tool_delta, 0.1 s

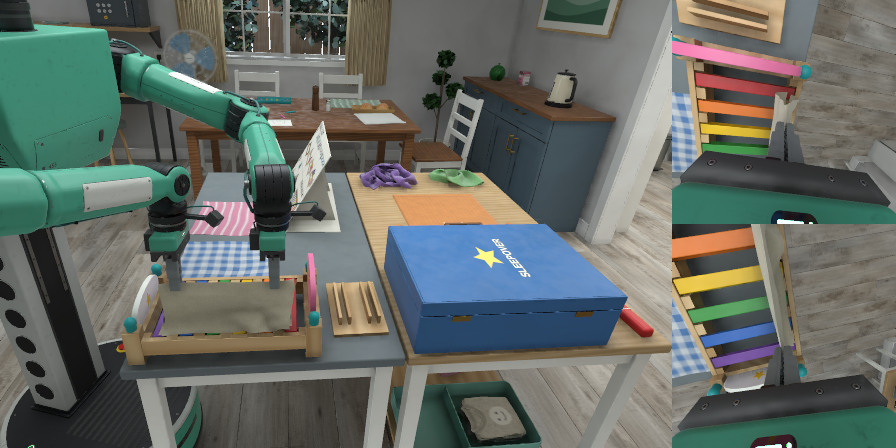R -301 518 700, 1 99 -14, 10 -14 -99, 2. L -105 517 716, 2 99 -12, 10 -12 -99, 2. Base. Camera 688, 2 47 88, 100 -4 0

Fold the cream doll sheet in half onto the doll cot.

R500487507494501500501 L500487508493500500502
